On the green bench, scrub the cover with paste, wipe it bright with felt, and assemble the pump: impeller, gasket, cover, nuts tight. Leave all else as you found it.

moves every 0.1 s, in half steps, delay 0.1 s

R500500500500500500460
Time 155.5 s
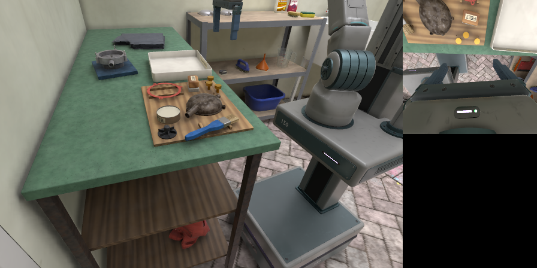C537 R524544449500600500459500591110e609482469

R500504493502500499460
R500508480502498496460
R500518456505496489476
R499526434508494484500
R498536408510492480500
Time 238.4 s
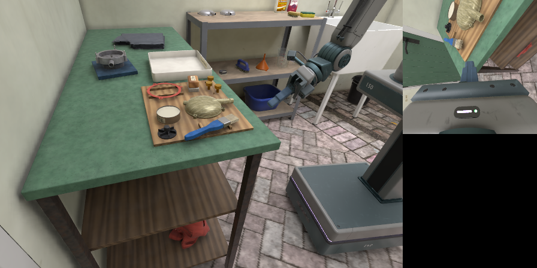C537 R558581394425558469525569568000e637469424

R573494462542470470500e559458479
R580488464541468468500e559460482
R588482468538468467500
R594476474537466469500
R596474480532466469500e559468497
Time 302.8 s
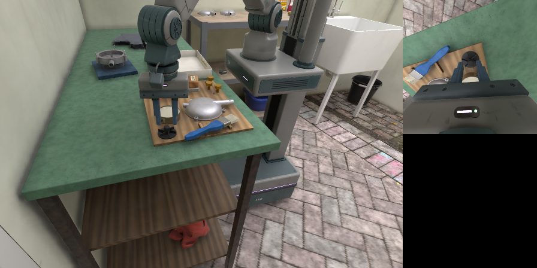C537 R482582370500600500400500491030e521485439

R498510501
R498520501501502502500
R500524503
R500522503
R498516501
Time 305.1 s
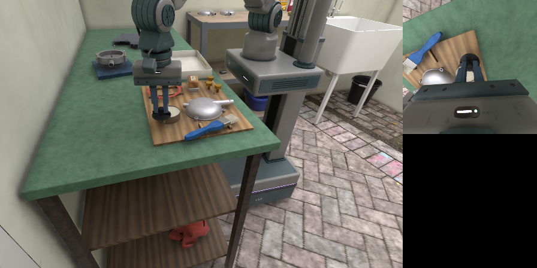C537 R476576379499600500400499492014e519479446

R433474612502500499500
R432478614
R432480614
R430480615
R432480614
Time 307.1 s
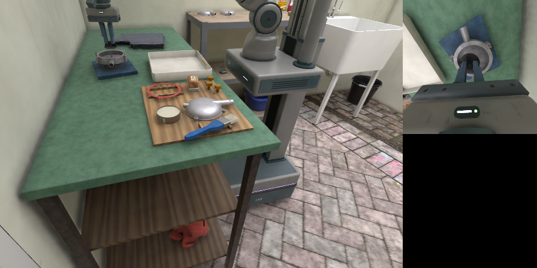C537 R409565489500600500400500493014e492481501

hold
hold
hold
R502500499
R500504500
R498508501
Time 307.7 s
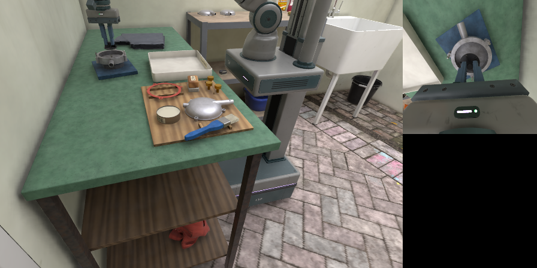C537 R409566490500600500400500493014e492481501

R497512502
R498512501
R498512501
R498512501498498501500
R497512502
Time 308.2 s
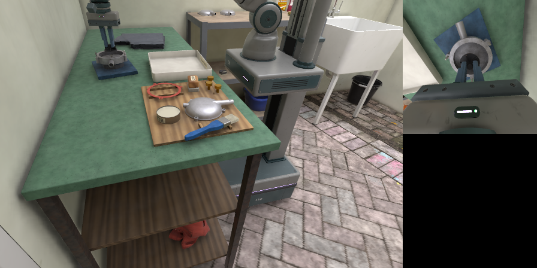C537 R408568490500600500400500493014e491482501

R498512501
R498512501
R498512501
R498510501
R500510500
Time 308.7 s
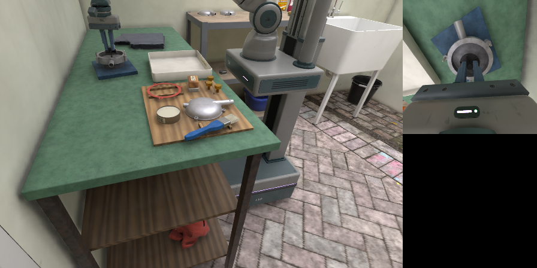C537 R408572490500600500400500492014e490484502

R500512500
R500512500
R500512500
R500514500
R500518500
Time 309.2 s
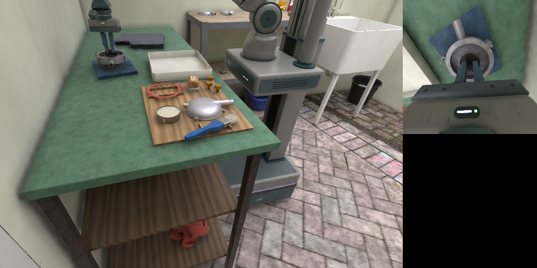C537 R408574490499600500400499492014e489484502

R500518500
R502518499
R502518499
R500518500
R500520500
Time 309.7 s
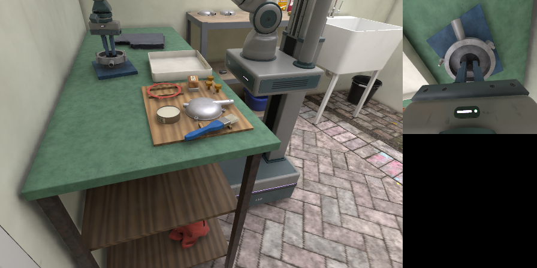C537 R408577490499600500400499492014e489485501

R500524500
R500530500
R500534500
R497502500
R500502500
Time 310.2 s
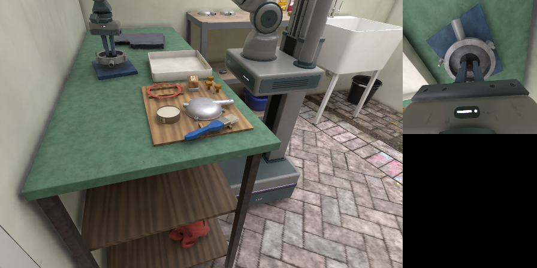C537 R408577490499600500400499492014e488486501

hold
hold
hold
hold
R500504500500500500512
hold
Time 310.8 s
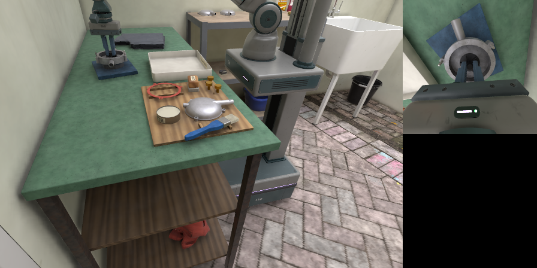C537 R407577490499600500400499492014e489486502

R500502500
hold
R500498500
R500494500
R502486499
R503474498
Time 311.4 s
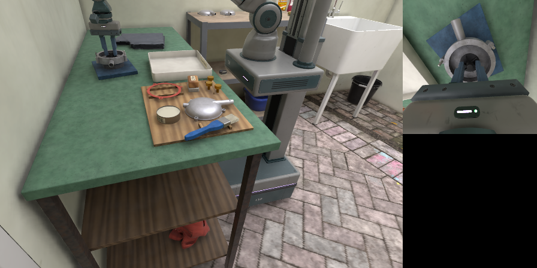C537 R408577490500600500400499492026e489485502

R509464491
R519458479
R534458458502498499500
R553466437502496499500
R567478419499494498497
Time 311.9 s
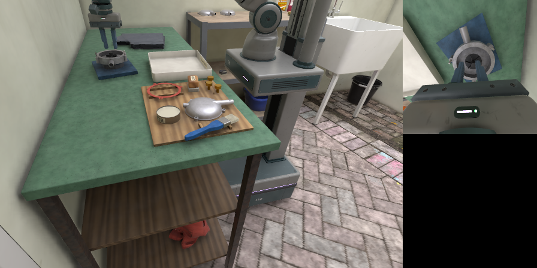C537 R411568486500600500400500492026e493479500

R575490409499494498500
R577500405500494500500
R579512404500494500500
R580522405500494500500
R576534408499494498500
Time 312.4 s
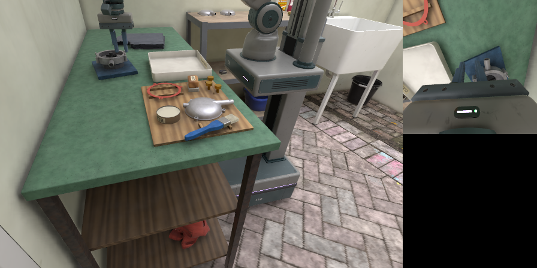C537 R430566463500600500401500486023e504468491

R574540407499494498500
R574546407500494500500
R572546411500494500500
R566542420500494500500
R555534436500494500500
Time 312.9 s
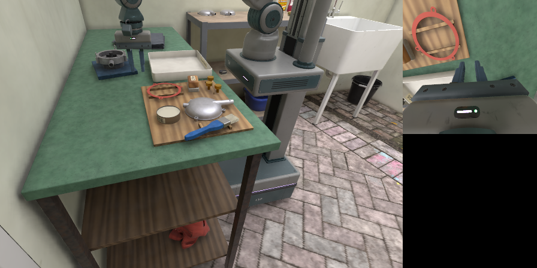C537 R450576440500600500402500481023e509467480

R539524455
R523514474
R509506489
hold
hold
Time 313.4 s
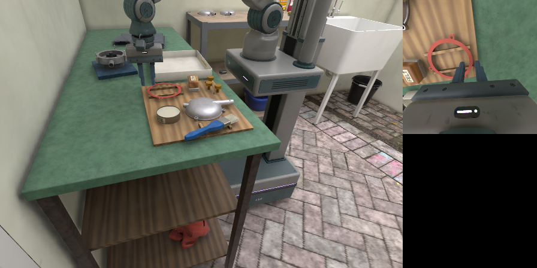C537 R459582429500600500402500479023e511468473

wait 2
R497504500
R497508500500498500500
R496516498
R496522498500498500500
R497526500500498500500
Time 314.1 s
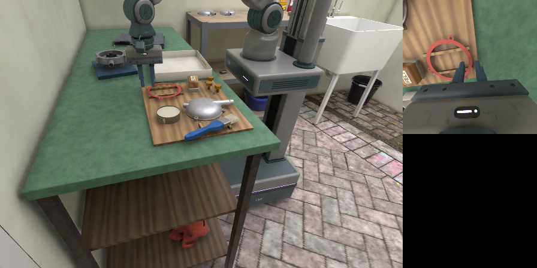C537 R459584429500600500403500478023e510469473

R499524498
R500518500
R500514500
hold
hold
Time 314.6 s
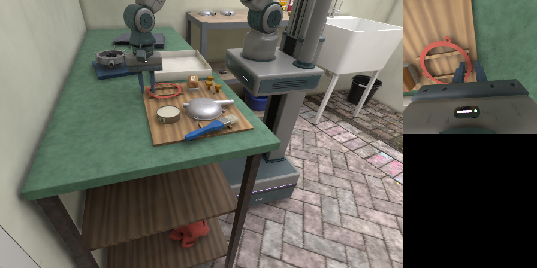C537 R458589428500600500403500477023e507472471

hold
R500500500500500500484
hold
hold
hold
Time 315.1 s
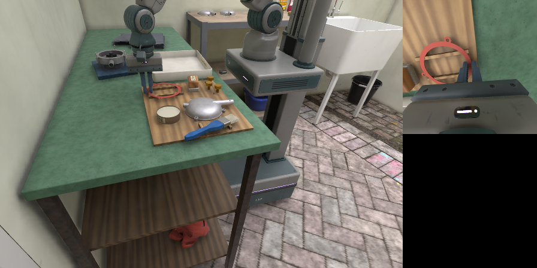C537 R458589428500600500403500477008e507472471

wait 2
R500492500
R500482500
R498464501
R496450505
R489436515499504498500
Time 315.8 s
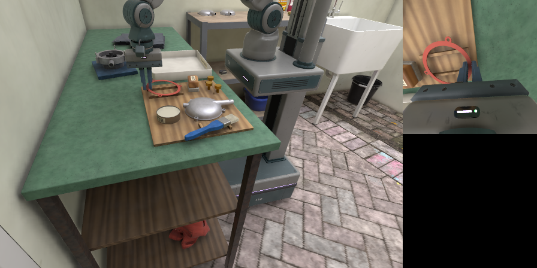C537 R458584429500600500403500477008e508470472

R476428528499508498500
R458426545500514500500
R446430559500516500500
R436438571500520500500
R429450579500522500500
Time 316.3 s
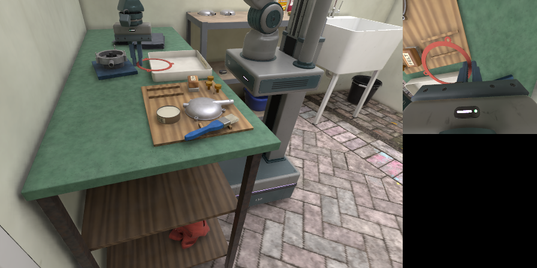C537 R448566439500600500401500487008e512464480

R422468583500524500500
R420482587500524500500
R418494589500526500500
R417498590500526500500
R417500590501526502500
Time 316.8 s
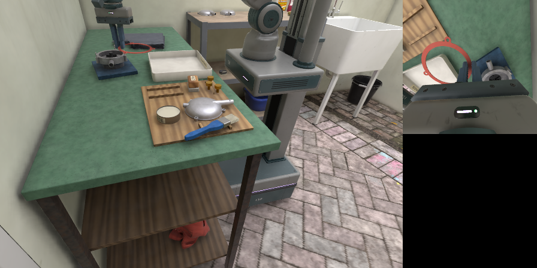C537 R428560461500600499400501509008e505467488

R418500591501526502500
R418502589500524500500
R418504589500524500500
R420512585501524502500
R429516579501522502500
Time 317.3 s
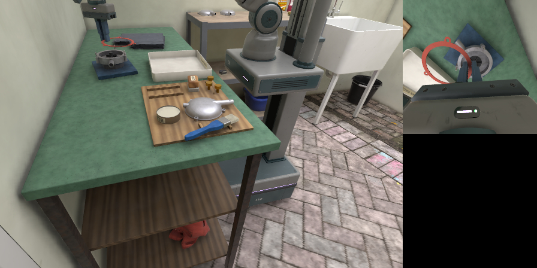C537 R406561484501600500405501531008e492481496

R442524564500518500500
R458526545500514500500
R475522523
R489514508
hold
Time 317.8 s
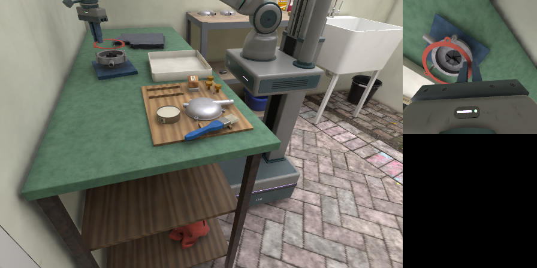C537 R395566496501600500409501542008e482498501

hold
hold
R501504502501504502500
R502508503501506502500
R502512503500506500500
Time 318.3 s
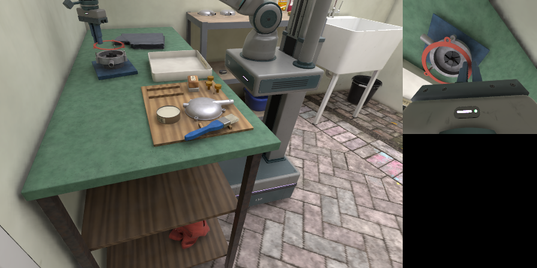C537 R395567497500600500410500544008e482498501

R500514503500504500500
R498516501
R500514500
R502514499
R500514500
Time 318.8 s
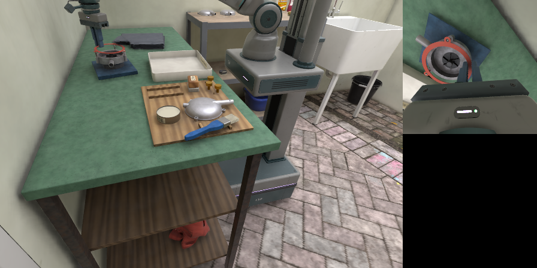C537 R395571497500600500411500546008e482498501

R500514500
R500516500
R500514500
R500510500
R500506500
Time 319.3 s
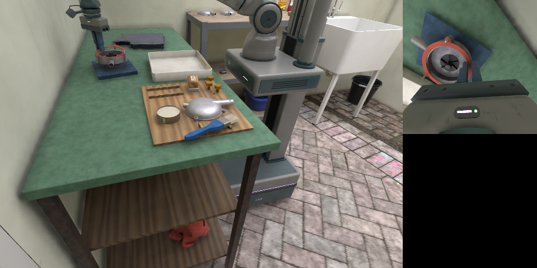C537 R395575497500600500411500546008e481499501

hold
R500500500
hold
R500498500500500500514
hold
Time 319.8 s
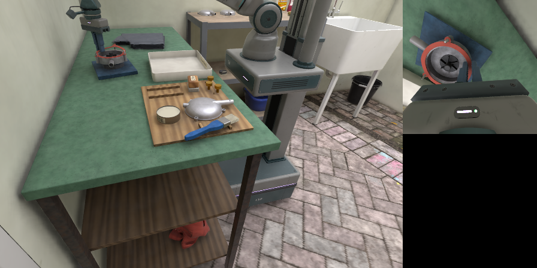C537 R395575497500600500411500546009e481500501

hold
hold
hold
hold
R500496500
R500490500
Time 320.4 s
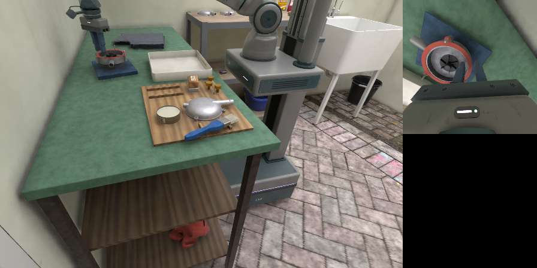C537 R395575497500600500411500546022e481500501

R503478498
R508470494500496500500
R524464482500486500500
R545464470500476500500
R569468452500464500500
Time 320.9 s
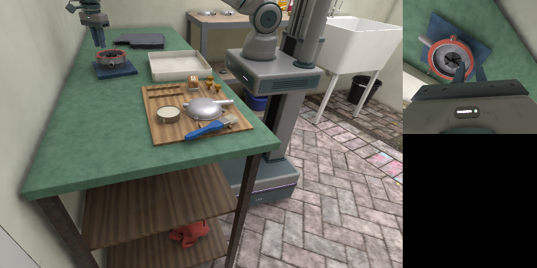C537 R397570495500600500409500542022e483495500

R589476438499454498505
R601488427499446498500
R607494425500444500500
R610500423502442499500e565432478
R610502423500442497500
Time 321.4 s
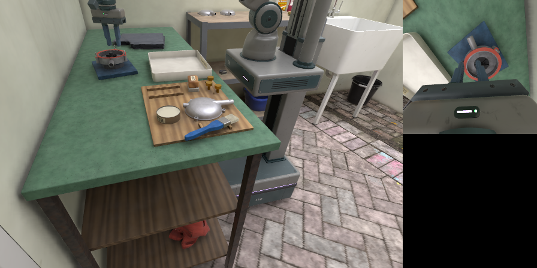C537 R419564480499600500400499502027e499472497

R607506423500442497500
R607508425499444498500
R608512424499444498500
R609516422499442498500
R609516422500442500500
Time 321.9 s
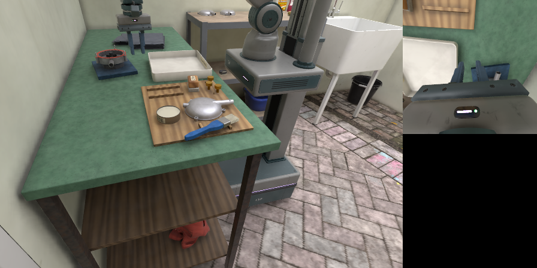C537 R448566460499600500412499452027e514460493

R607516423500442500500
R607514423502444499500
R607516423500444497500
R607516423499442498500
R607516423499442498500
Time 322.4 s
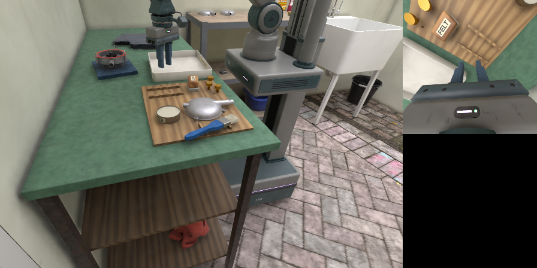C537 R476570440500600500447500415027e523455488

R607516423500442500500
R607516423500444500500
R607516423500444500500
R605516424499444498500
R597514430499448498500
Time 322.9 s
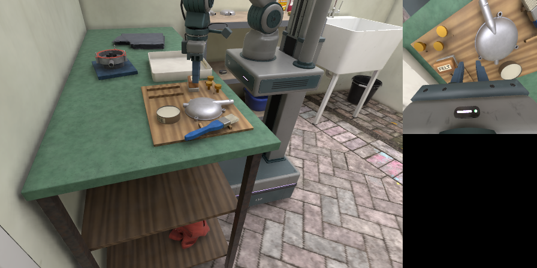C537 R503574420499600500496500400027e527455479

R584512442500456500500
R558508458500468500500
R537506473500480500500
R516502488
R506500495499498498500
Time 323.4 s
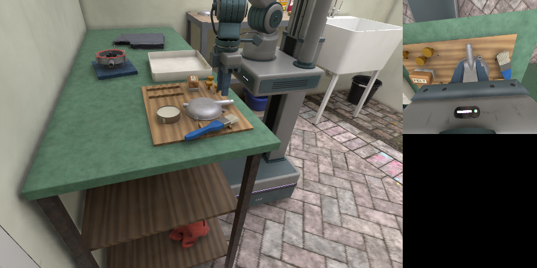C537 R522577407500600500531500405027e528457470

R500500500
hold
hold
hold
R504500502500498500500
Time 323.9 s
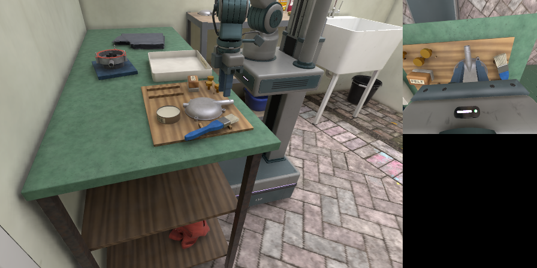C537 R523577407500600500532499405027e528458470

R507502507
R511506509501498502500
R511510509
R509518506
R505526504
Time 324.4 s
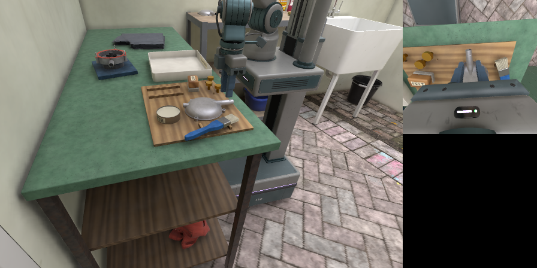C537 R525579408500600500533500406027e529457469

R501532502
R500536500
R500534500
R500530500500498500494
R501522502
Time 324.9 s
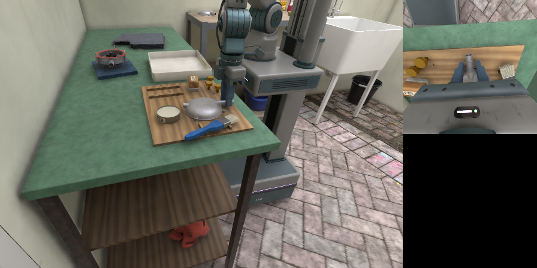C537 R526587408500600500533500406027e527461465

R498514501
R494508499
R492504496
R490500497
R490500497
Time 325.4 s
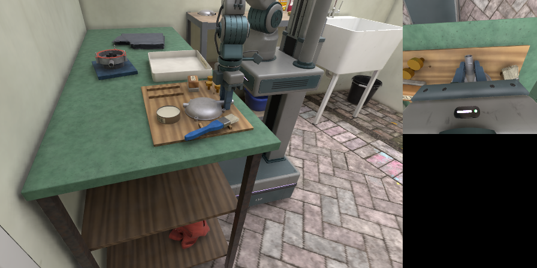C537 R525590408500600500534500406021e525463463

R493500497
hold
hold
R500500503500500500478
hold
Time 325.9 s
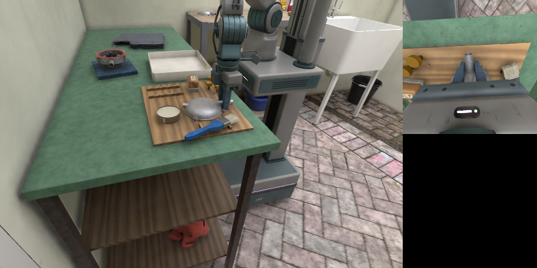C537 R523590408500600500534500406019e524463463

R500500500
R500500500
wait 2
R500490500
R500478500
R498460501500504500500
R494446505498508501500
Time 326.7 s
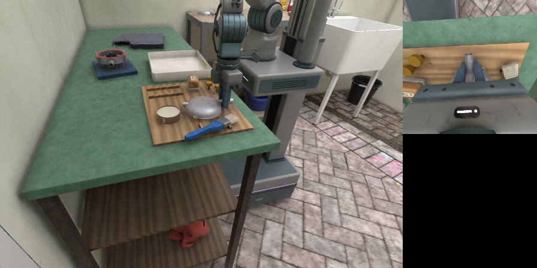C537 R523588408500600500534500406018e524462464

R485438513498518501500
R474440526500532500500
R461452538500550500500
R450464546500564500500
R444472553501574502500
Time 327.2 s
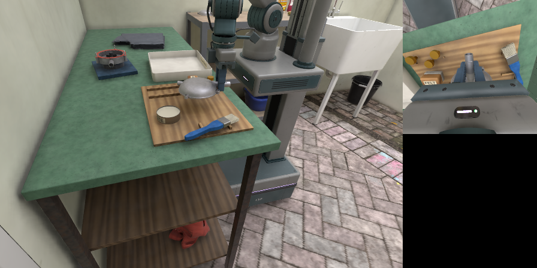C537 R518575413500600500511500401018e530455474

R441478555501576502500
R441480555501576502500
R439480556500576500500
R439480556498578501500
R439482556500578503500
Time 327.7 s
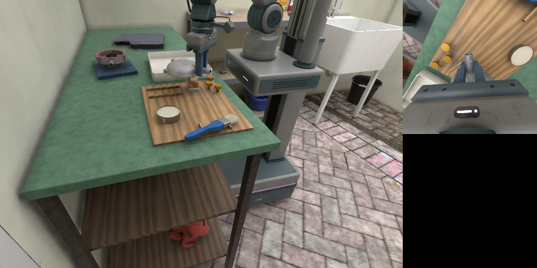C537 R503569426501600500446501416018e534451482

R441482555501576502500
R441482555501576502500
R439482556500576500500
R442480557500576500500
R439480556502576499500
